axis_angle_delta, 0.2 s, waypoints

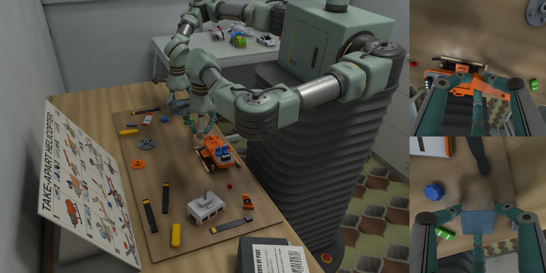R 414 -329 32, 0 0 -100, -80 -60 -1, 64, tips 0 -40 146, 36 20 146, -34 20 147. L 430 -40 99, 1 0 -100, 65 -76 1, 25, tips 0 20 147, 17 -10 146, -18 -11 147. Base. Camera 734 745 686, -31 -75 -58, -93 37 2

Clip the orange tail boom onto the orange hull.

right position: 0.0 0.0 0.0; gripper: 4.9; thumb: 0.0 0.6 -0.1; index: -0.6 -0.5 -0.2; middle: 0.7 -0.4 -0.1
left position: -3.6 -0.9 -0.4; rotation: -0.01 0.00 1.00 15.4; gripper: 1.0; thumb: 0.0 -0.5 -0.2; index: -0.6 0.3 -0.2; middle: 0.7 0.5 -0.3
base: 0.0 0.0 0.0
